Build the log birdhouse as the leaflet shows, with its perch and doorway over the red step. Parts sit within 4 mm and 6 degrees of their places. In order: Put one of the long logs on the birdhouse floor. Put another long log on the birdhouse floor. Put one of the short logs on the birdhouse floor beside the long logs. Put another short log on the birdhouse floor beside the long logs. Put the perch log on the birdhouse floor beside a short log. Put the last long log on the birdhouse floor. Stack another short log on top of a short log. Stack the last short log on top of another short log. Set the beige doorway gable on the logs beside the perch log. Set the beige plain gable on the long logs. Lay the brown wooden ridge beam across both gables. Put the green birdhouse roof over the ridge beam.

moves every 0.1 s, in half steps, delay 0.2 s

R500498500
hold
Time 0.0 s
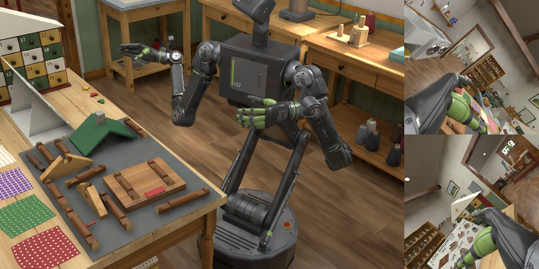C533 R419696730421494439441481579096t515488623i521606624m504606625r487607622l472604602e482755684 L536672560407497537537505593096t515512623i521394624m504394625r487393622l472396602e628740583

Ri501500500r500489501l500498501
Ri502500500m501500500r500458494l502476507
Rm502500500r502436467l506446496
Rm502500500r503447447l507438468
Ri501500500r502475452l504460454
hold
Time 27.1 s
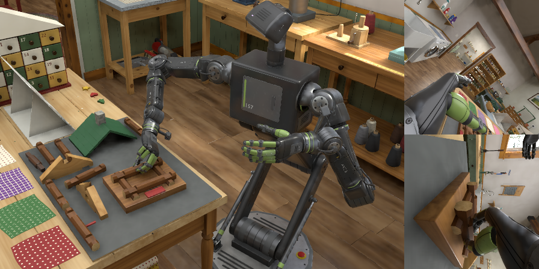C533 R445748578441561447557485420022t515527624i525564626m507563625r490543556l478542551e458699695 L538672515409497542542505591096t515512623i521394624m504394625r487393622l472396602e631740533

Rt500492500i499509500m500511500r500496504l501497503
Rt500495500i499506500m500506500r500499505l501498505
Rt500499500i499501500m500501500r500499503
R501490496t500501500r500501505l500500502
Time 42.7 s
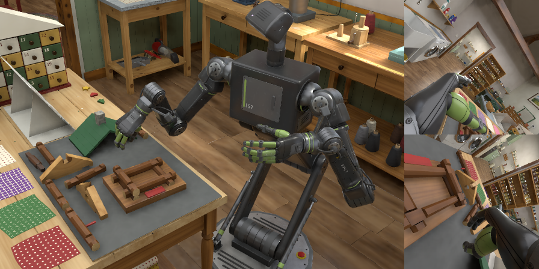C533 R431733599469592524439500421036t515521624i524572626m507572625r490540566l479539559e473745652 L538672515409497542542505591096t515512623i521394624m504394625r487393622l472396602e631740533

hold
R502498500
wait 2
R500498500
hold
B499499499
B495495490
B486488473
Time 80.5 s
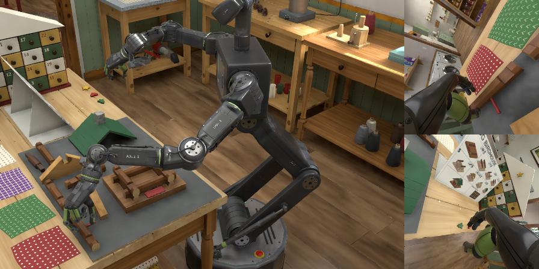C533 R408716706498592540400500496036t515522624i523572625m507572626r490540566l478539559e466682757 L409748504524592469579499561037t515479624i524427625m507427625r490460566l478461559e493708544

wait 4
L504496503
hold
L502496502
hold
hold
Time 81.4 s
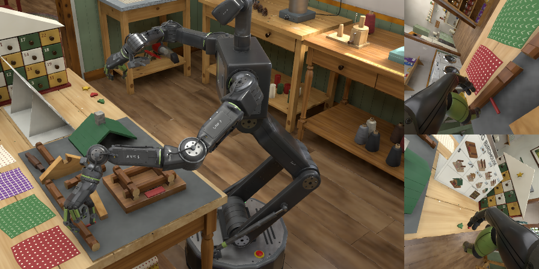C533 R408716706498592540400500496036t515522624i523572625m507572626r490540566l478539559e466682757 L409748504524592469579500561037t515479624i524427625m507427625r490460566l478461559e493708544

L499502506500498500500
L497510508
L497522506502498500500
L502532502
L502526502
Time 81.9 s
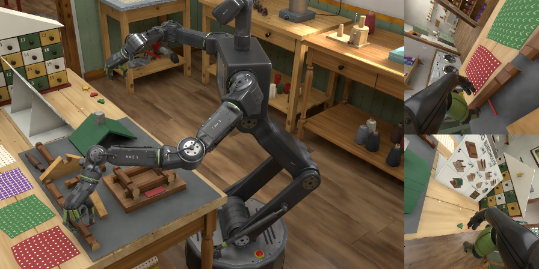C533 R408716706498592540400500496036t515522624i523572625m507572626r490540566l478539559e466682757 L408751505524592470579499562037t515479624i524427625m507427625r490460566l478461559e492709545

L502514502
L502506502
hold
hold
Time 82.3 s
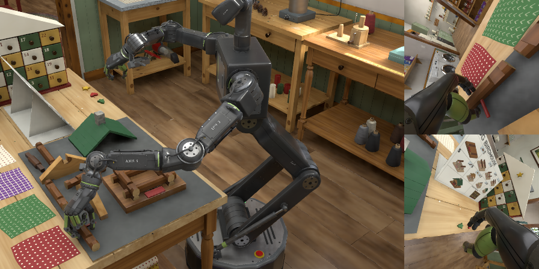C533 R408716706498592540400500496036t515522624i523572625m507572626r490540566l478539559e466682756 L408755505524592471579499562037t515479624i524427625m507427625r490460566l478461559e492710546

hold
L504496501t500494500i500505500m500505500
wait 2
Lt500495500i500505500m500505500
Lt500496500i500505500m500505500
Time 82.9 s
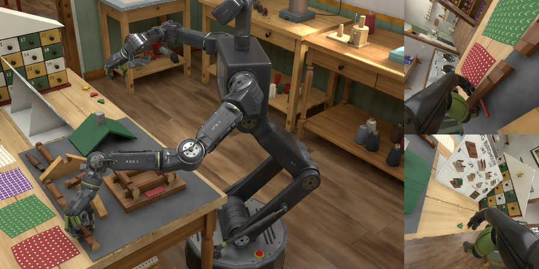C533 R408716706498592540400500496036t515522624i523572625m507572626r490540566l478539559e466682757 L408755505524592471579499562028t515474624i524431625m507431625r490460566l478461559e492710546

Lt500496500i500505500
Lt501495499i500502499m499502499r500500499
Lt502485495i499506498m499506497r500500497l501500498
Lt503475491i498510496m499510495
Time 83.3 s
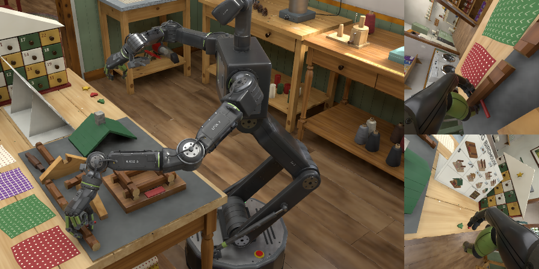C533 R408716706499592540400500496036t515522624i523572625m507572626r490540566l478539559e466682757 L408755505524592471579499562023t515473625i524435626m507434626r490460566l478461559e492710546

Lt503474490i498512496m499512495r500500497l501500497
L502488502i498514496m500513495r500500497
L502470502t502475491r500500497l501500498
L502454502500502502500r500500497l501500498
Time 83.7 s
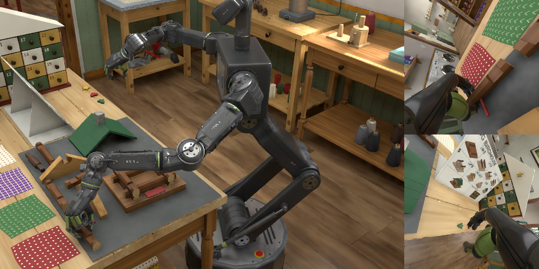C533 R408716706499592540400500496036t515522624i523572625m507572626r490540566l478539559e466682757 L408755505524592471579499562020t515470624i523434625m506435625r490460563l479461557e492710546

L504444503r500500497l500500498
L509436508500506500500
L516428515500512500500r500499497l500500498
L524430525500520500500e530482469
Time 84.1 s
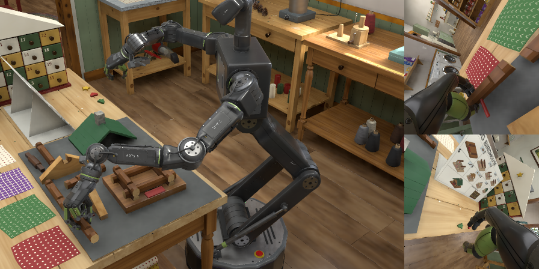C533 R408716706499592540400500496036t515522624i523572625m507572626r490540566l478539559e466682757 L409744506523593470580500560020t515470624i523435625m507435625r490460560l479461554e493707543

L531438532500528500500
L534452536500534498500r500499499l500499499
L538466537500536498500
L538472539500536500500
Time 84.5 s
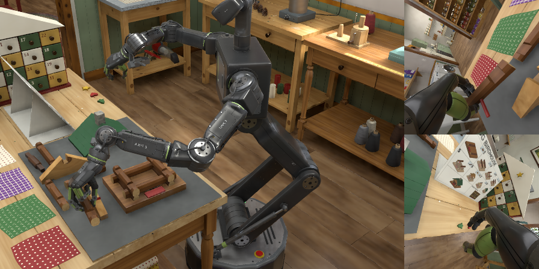C533 R408716706498592540400500496036t515522624i523572625m507572626r490540566l478539559e466682757 L414731512516592465590500543020t515470624i523435625m507435625r490459557l479460553e502704536

L538478539500536500500r499499499l500499499
L538484539502536498500
L538488539502536498500
L536490539502536500500r500498499l500499499
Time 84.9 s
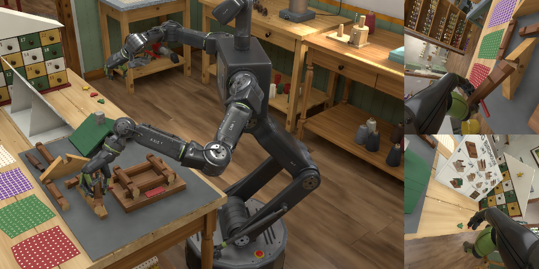C533 R408716706499592540400500496036t515522624i523572625m507572626r490540566l478539559e466682756 L422726520506592462599500516020t515470624i523435625m507435625r490458557l478459551e514703529

L536492539500536500500
L538494539500536500500
L538496537502536500500
L538496537502538500500
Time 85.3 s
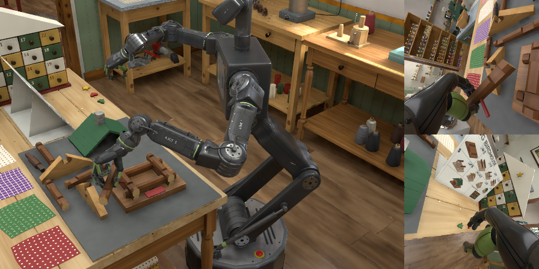C533 R408716706499592540400500496036t515522624i523572625m507572626r490540566l478539559e466682756 L429724528496592461599500489020t515470624i523435625m507435625r490457556l478458551e526699525

L538498539502536500500
L538500539502536500500
L536500537500536500500
L536502535500534498500
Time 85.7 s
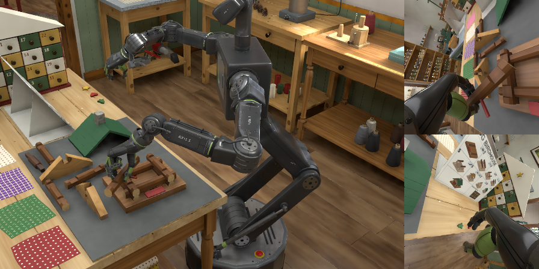C533 R408716706499592540400500496036t515522624i523572625m507572626r490540566l478539559e466682756 L437724536485592464592500462020t515470624i523435625m507435625r490457556l478458551e537692522

L535504535502532498500
L533504532502532500500
L529504530502530500500
L528504527500526500500
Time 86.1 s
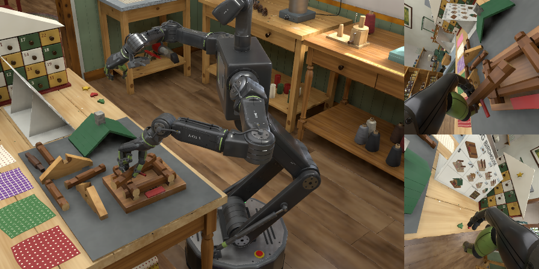C533 R408716706499592540400500496036t515522624i523572625m507572626r490540566l478539559e466682756 L444726544476592469579500439020t515470624i523435625m507435625r490457556l478458551e545683521

L524504525500524500500
L522506522500522500500
L521506520500520500500
L519508520502518500500
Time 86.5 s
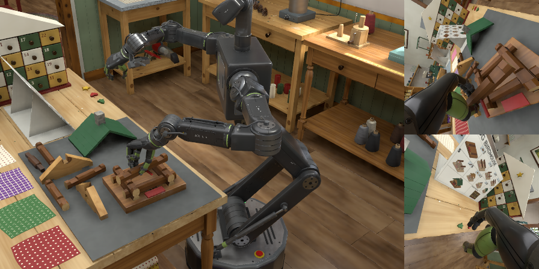C533 R408716706499592540400500496036t515522624i523572625m507572626r490540566l478539559e466682756 L448727549471592474567500425020t515470624i523435625m507435625r490457556l478458551e549677522

L515508517502514500500
L514512513500510500500
L511516508500508500500
L507514505500506500500
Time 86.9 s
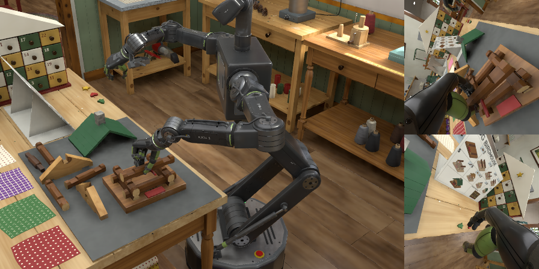C533 R408716706498592540400500496036t515522624i523572625m507572626r490540566l478539559e466682756 L452730553468592478558500418020t515470624i523435625m507435625r490457556l478458551e550674522

hold
hold
hold
hold
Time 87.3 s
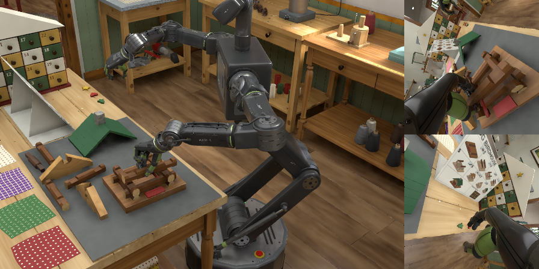C533 R408716706498592540400500496036t515522624i523572625m507572626r490540566l478539559e466682756 L452732553467592478556500417020t515470624i523435625m507435625r490457556l478458551e550674522

hold
L497510504501500494500
L493524503500498490500
L494528501
L500524502
L504516503
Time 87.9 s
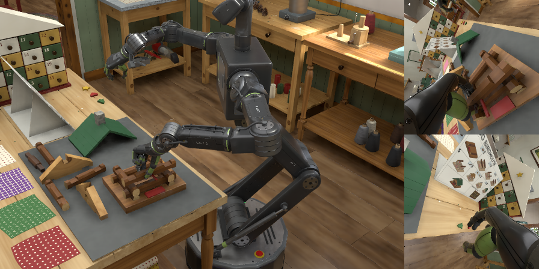C533 R408716706499592540400500496036t515522624i523572625m507572626r490540566l478539559e466682756 L451737553472593478556498417020t515470624i523435625m507435625r490457556l478458551e547680522

L504510503
L502506502500502500500
R502498502 L502506500
hold
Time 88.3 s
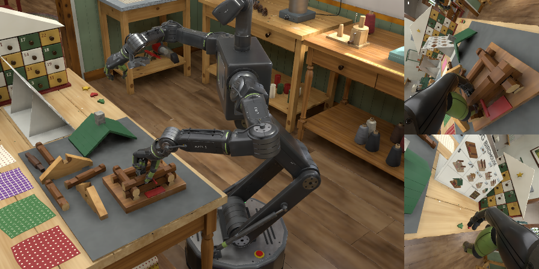C533 R408716706498592540400500496036t515522624i523572625m507572626r490540566l478539559e466682756 L451740554471593478556498417020t515470624i523435625m507435625r490457556l478458551e547680521

hold
L502498502
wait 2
Lt501487496i499507498m499506498
Lt501500500i500501500m500501500
Lt500502500i500498500m500498500
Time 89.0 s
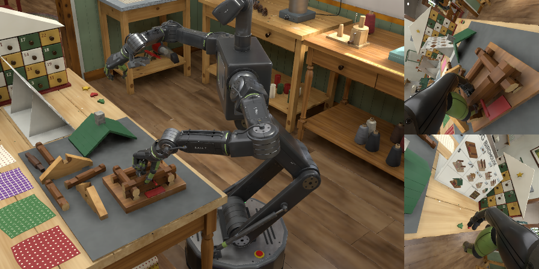C533 R408716706498592540400500496036t515522624i523572625m507572626r490540566l478539559e466682756 L451741553471593479556498417020t515470624i523435625m507435625r490457556l478458551e547680522

Lt500504500i500496500m501496500
Lt500506500i500493500m500493500r500501502l500501501
Lt500506500r500504504l501503503
Lt500504500i500497500m499497500r500501505l501502504
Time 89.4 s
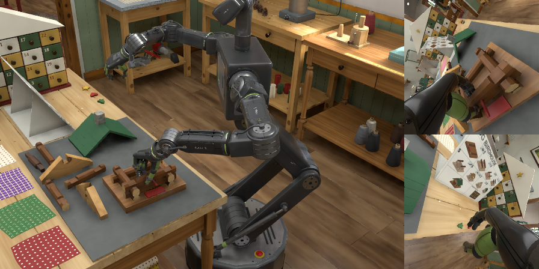C533 R408716706498592540400500496036t515522624i523572625m507572626r490540566l478539559e466682756 L451741554472593479556498417029t515475624i523431625m507431625r490457556l478458551e547681521

Lt500501500r500503505l501502506
L502488502i500501500r500500506
L502472500l500500504
L502458500
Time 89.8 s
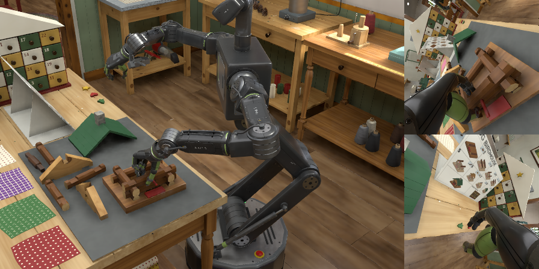C533 R408716706499592540400500496036t515522624i523572625m507572626r490540566l478539559e466682756 L451740554472593479556498417036t515478624i524428625m506428625r490460562l478461557e547680522

L502448502r500500502l501500502
L500436500500498502500l501500501
L500428500497496504500
L500420500497492506500
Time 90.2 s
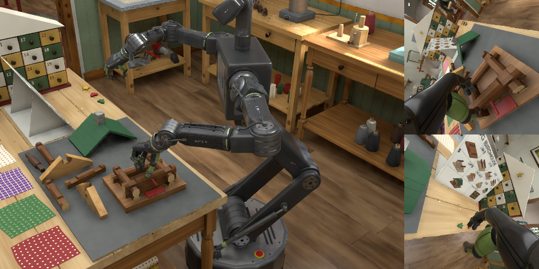C533 R408716706498592540400500496036t515522624i523572625m507572626r490540566l478539559e466682756 L451729553471593478556498417035t515478624i524428626m506428625r490460566l479461559e548678522

L498410498495488507500
L497408493492482511500
L495412493489476514500
L495424493487474514500
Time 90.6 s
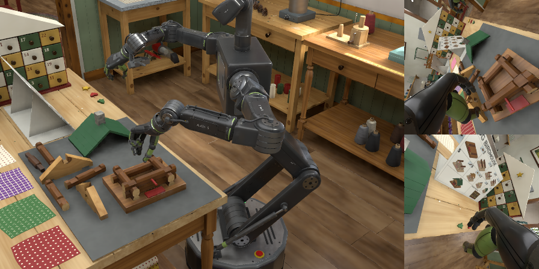C533 R408716706498592540400500496036t515522624i523572625m507572626r490540566l478539559e466682756 L450710552468590472564499423035t515478624i524428626m506428625r490460566l479461559e549676522

L493438493485474514500
L493450493486476512500
L493458493488478512500
L495464495488480510500e460530499
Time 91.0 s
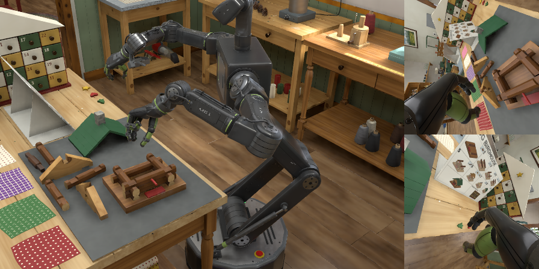C533 R408716706499592540400500496036t515522624i523572625m507572626r490540566l478539559e466682756 L449696549466583457578499437035t515478624i524428626m506428625r490460566l479461559e544682521

L497470495488480510500e457524505
L497474495488482508500e461522503
L496480497489486506500
L498482498489488504500
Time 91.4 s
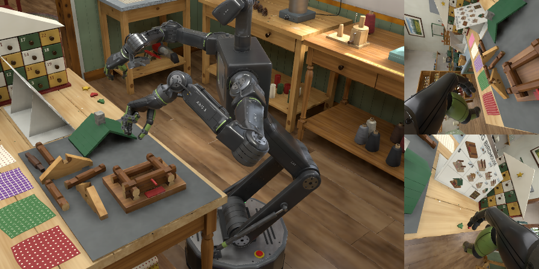C533 R408716706498592540400500496036t515522624i523572625m507572626r490540566l478539559e466682756 L447689547468577445586500449035t515478624i524428626m506428625r490460566l479461559e535688522

L498484498491488505500
L498486498493490505500
L500490500493492503500
L500492500496494501500
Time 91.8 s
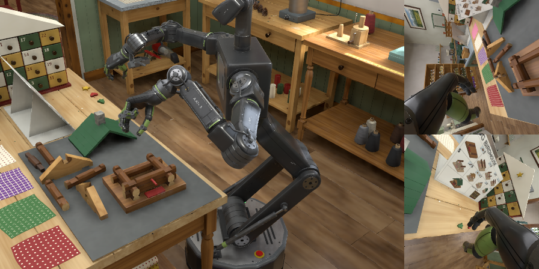C533 R408716706498592540400500496036t515522624i523572625m507572626r490540566l478539559e466682756 L447686546470572438590500457035t515478624i524428626m506428625r490460566l479461559e529690523

hold
hold
hold
B500500502
